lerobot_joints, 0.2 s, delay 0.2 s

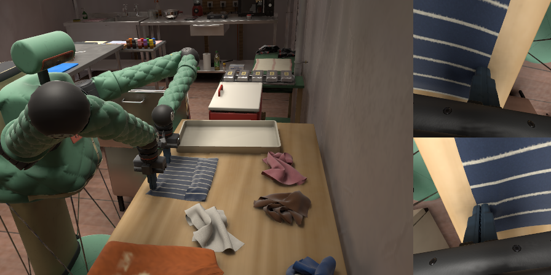R joints -50 141 45 143 96 -56 6, 468 -144 13, 0 0 -100, 99 -10 0, 1. L joints 102 36 -104 136 -88 78 3, 488 43 13, 0 0 -100, -99 10 0, 0. Torso joints 507. Base. Camera 799 -1165 746, -10 88 -46, 99 9 -4
{"right_j1.pos": -49.6, "right_j2.pos": 141.3, "right_j3.pos": 44.6, "right_j4.pos": 143.0, "right_j5.pos": 96.4, "right_j6.pos": -55.9, "right_j7.pos": 5.7, "right_grip.pos": 1, "left_j1.pos": 102.5, "left_j2.pos": 36.1, "left_j3.pos": -104.1, "left_j4.pos": 136.5, "left_j5.pos": -88.1, "left_j6.pos": 78.3, "left_j7.pos": 3.1, "left_grip.pos": 0, "t1.pos": 506.7, "forward.pos": 0.0, "left.pos": 0.0, "turn_left.pos": 0.0}

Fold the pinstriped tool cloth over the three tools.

{"right_j1.pos": -49.7, "right_j2.pos": 141.3, "right_j3.pos": 44.5, "right_j4.pos": 143.0, "right_j5.pos": 96.2, "right_j6.pos": -55.8, "right_j7.pos": 5.9, "right_grip.pos": 0, "left_j1.pos": 102.7, "left_j2.pos": 36.5, "left_j3.pos": -103.8, "left_j4.pos": 136.8, "left_j5.pos": -88.0, "left_j6.pos": 78.2, "left_j7.pos": 3.3, "left_grip.pos": 16, "t1.pos": 506.4, "forward.pos": 0.0, "left.pos": 0.0, "turn_left.pos": 0.0}
